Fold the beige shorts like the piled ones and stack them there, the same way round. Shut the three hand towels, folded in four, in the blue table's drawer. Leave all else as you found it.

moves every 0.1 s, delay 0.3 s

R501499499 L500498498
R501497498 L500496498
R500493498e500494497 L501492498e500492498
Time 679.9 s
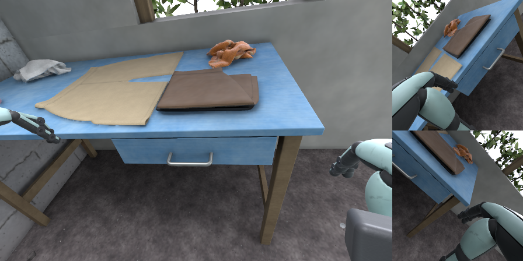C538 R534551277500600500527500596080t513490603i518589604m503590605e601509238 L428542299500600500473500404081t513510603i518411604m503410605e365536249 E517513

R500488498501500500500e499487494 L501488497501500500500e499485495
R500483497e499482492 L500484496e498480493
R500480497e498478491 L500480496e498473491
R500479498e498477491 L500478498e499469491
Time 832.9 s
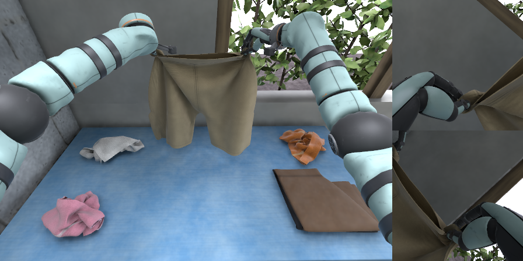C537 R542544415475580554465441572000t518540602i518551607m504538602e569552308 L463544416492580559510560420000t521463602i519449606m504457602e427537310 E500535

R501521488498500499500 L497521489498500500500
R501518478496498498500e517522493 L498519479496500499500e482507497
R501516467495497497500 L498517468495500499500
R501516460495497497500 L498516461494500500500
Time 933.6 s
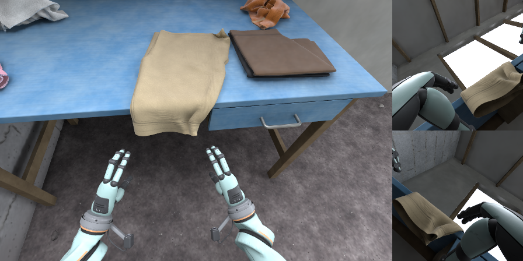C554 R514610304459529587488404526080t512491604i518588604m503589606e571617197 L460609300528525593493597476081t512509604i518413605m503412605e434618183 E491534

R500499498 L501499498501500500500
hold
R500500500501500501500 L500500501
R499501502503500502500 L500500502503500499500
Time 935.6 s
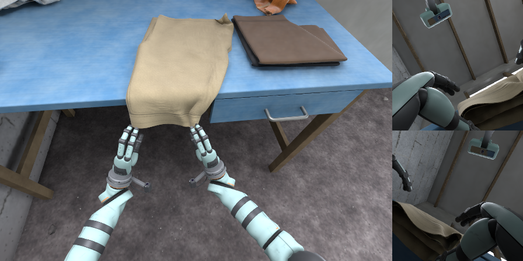C555 R501607325449464578507408461065t513503606i517580606m503581605e559617248 L466603320532464588498592539068t513499606i518421606m503418605e432618227 E491534

R498489505504500500500t500498499i500499499m500499500 L500488507504499501500t500501499i500499500m500502500
R499487502502500500500t500503500i500497500m500497500 L500486505t500498500i500502500m500502500
R500487501501500500500t500512499i500491500m500493500 L500485504501500500500t499508498i500494499m500499500
R501489500501500500500t500495499i500502499m500501500 L499487502501500500500m500499500
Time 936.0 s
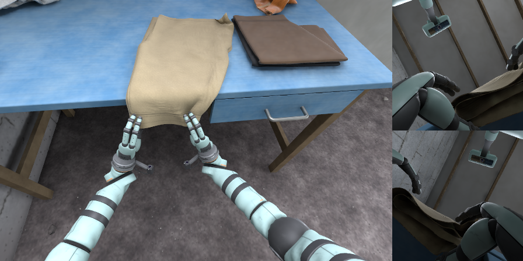C555 R498604332449453572507414449058t513507606i518577607m503578605e555612258 L467599326532454583494586551057t513494606i517426606m503422605e432615236 E491534

R501492500501500500500m500503500 L500490500501500501500
R500495499 L500494499
R500497499
hold
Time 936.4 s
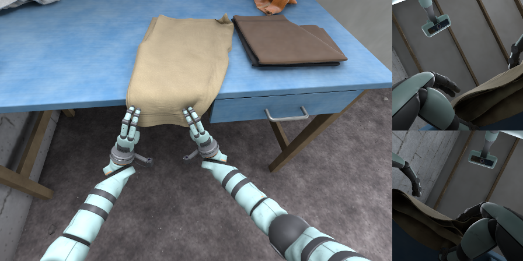C555 R498599332449452571507415448052t513509605i518574606m503575605e556612258 L466594328532452582494585552065t513500605i517422605m503422605e431615237 E491534

Rt500499500
hold
hold
hold
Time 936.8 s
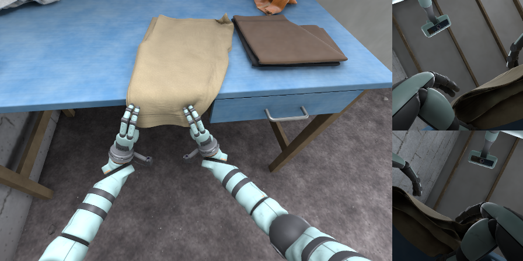C555 R497599333449452571507415447065t513500604i518579605m503579605e556612258 L466593328532452582493585552067t512501604i517421605m503421605e431615237 E491534

hold
R500498498499500500500t500504500i500495500m500496500 L500498498499500499500t500495500i500504500m500504500
R501498496497500500500t500508500i500492500m500492500 L500498497497500499500t500491500i500508500m500508500e496501497
R501497495496500500500t500506500i500498500m500495500 L501497496497500499500t500494500i500502500m500504500e493501496
R501498496496500499500t500514500i500492500m500496500 L501497496497500500500t500489500i500507500m500503499e494501496
R500498496497500499500t502530495i500480498m500490499 L500498496496500500500t500498500i500502500m500502500e496501495
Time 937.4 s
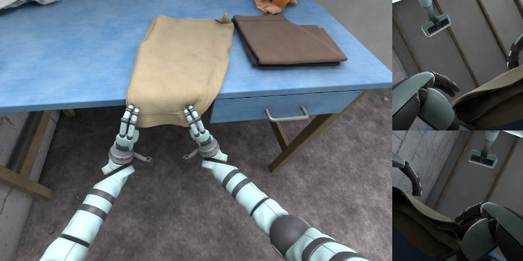C555 R498599332449453572507414449060t513503605i518575605m503575605e556613256 L466593327532454583494586550060t513497604i517425605m503425605e430615236 E491534

R501498496497500500500t504544486i499469493m500484496 L500498496496500499500t500493500i500508500m500508500e498502494
R501498496497500500500t504540483i499471491m500481495 L501498496497500499500t500491500i500511500m500512500e500502495
R500498496497500499500t503528485i499477491m500482495 L501499497497500500500t500488500i500512500m500512500e500502495
R500498497496500499500t502519490i500480493m500487498 L500498497497500500500t500489500i500512500m500512500
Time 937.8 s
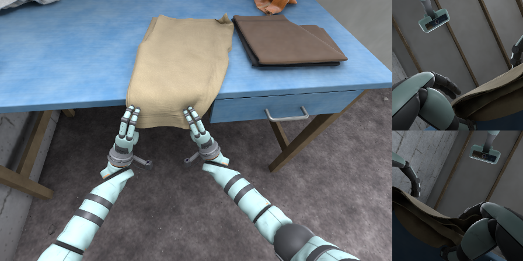C555 R498599331449458575506411454018t514529602i517556604m503565604e558615252 L467593326532458585495589545049t513491604i517430605m503429605e428616233 E491534

R501498497497500500500i501479492m500490499 L500498497497500499500t500490500i500512500m500512500
R501498497498500500500t504521488i503478491m501491498 L500498497t500491500i500505500m500505500
Rt504523486i502476489m501489497 Lt499497500i500505500m500506500
Rt503525485i499475489m501488496 Lt499497500
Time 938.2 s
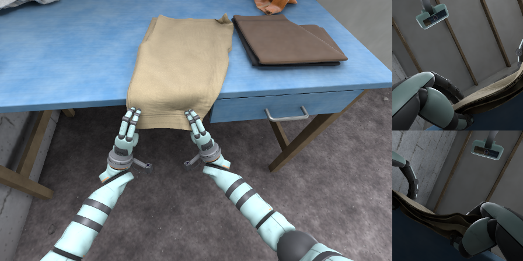C555 R498598330448462577506409459001t513538599i514551603m503552602e560616249 L467593325531462587495591541022t513479605i517444606m503444605e428617230 E491534

Rt503525484i498475488 Lt500491497i500507498m500504498
Rt503527483i498474487m500487495 Lt503474490i499518493m500509496
Rt504528482i499473486m500487494 Lt505463479i499526487m501514493
Rm501487494 Lt505466479i499524487
